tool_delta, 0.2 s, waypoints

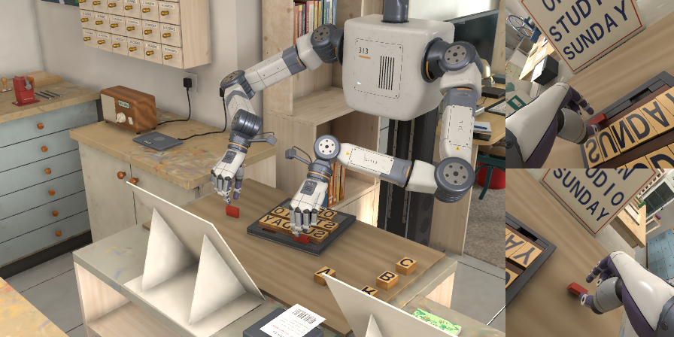R -75 753 1545, 0 100 0, -56 0 -83, 11, tips 15 28 124, 16 65 125, 6 44 75, -10 40 67, -21 39 60. L 114 760 1361, 0 100 0, 57 0 82, 9, tips 15 -30 124, 15 -64 126, 6 -44 74, -10 -40 66, -21 -39 60. Base. Camera 825, -1 39 92, 100 2 0

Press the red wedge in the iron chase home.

R500500500500500500501t500500500i500500500m500500500r500500500l500500500 L500500511501500500500t501500500i500500500m500501499r500500500l500500500 B500500500
